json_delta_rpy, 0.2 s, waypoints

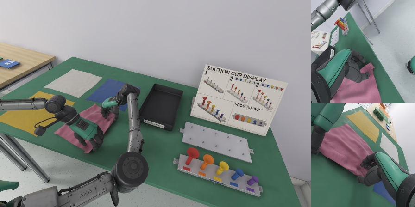R 569 -344 25, 0 0 -100, 32 95 0, 35, tips 15 22 125, 21 71 126, 4 72 125, -13 72 122, -28 74 109. L 399 -287 26, 1 0 -100, 32 95 0, 34, tips 15 -22 124, 21 -72 125, 4 -71 125, -12 -72 121, -27 -74 109. Base. Camera 36 -489 619, 74 -10 -67, -4 -99 11

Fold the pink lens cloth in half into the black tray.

{"right": {"position": {"x": 0.3, "y": -0.1, "z": 5.8}, "rotation": {"roll": -0.3, "pitch": 0.2, "yaw": 0.0}, "thumb": {"thumb_x": 0.3, "thumb_y": 0.4, "thumb_z": 0.0}, "index": {"index_x": 0.1, "index_y": 1.0, "index_z": 0.7}, "middle": {"middle_x": 0.1, "middle_y": 0.1, "middle_z": 0.3}, "ring": {"ring_x": 0.1, "ring_y": -0.7, "ring_z": -0.1}, "little": {"little_x": 0.0, "little_y": 0.2, "little_z": 0.0}}, "left": {"position": {"x": 0.5, "y": -0.2, "z": 5.3}, "rotation": {"roll": 0.3, "pitch": -0.1, "yaw": 0.0}, "thumb": {"thumb_x": -0.1, "thumb_y": 0.0, "thumb_z": -0.2}, "index": {"index_x": -0.2, "index_y": -0.7, "index_z": 0.3}, "middle": {"middle_x": 0.1, "middle_y": -0.8, "middle_z": 1.0}, "ring": {"ring_x": -0.1, "ring_y": 0.7, "ring_z": 0.3}, "little": {"little_x": -0.2, "little_y": 0.9, "little_z": 0.2}}, "base": {"forward": -0.2, "left": 0.4, "turn_left": 0.0}}
